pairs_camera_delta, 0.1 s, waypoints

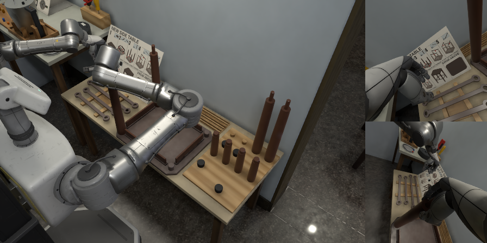R -306 -167 1338, 0 67 74, -22 -73 65, 28, tips 15 29 134, 26 72 135, 6 74 135, -11 68 131. L -412 -320 1574, 0 68 74, -63 58 -52, 36, tips 14 -24 134, 25 -77 135, 6 -76 135, -11 -77 132. Base. Camera 1218, 0 -67 -74

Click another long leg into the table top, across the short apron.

R: position x=+0 y=-2 z=-1 rotation rx=-0.4 ry=+0.1 rz=+0.1 grip=-15 thumb thumb_x=+1 thumb_y=+10 thumb_z=-3 index index_x=-1 index_y=-6 index_z=-1 middle middle_x=+0 middle_y=-3 middle_z=-1 | L: position x=+0 y=+0 z=-1 rotation rx=+0.0 ry=+0.4 rz=+0.0 grip=-1 thumb thumb_x=+0 thumb_y=+0 thumb_z=+0 index index_x=+0 index_y=+0 index_z=+0 middle middle_x=+0 middle_y=+1 middle_z=+0 ring ring_x=+0 ring_y=+1 ring_z=+0 | base forward=+0 left=-1 turn_left=+0.0
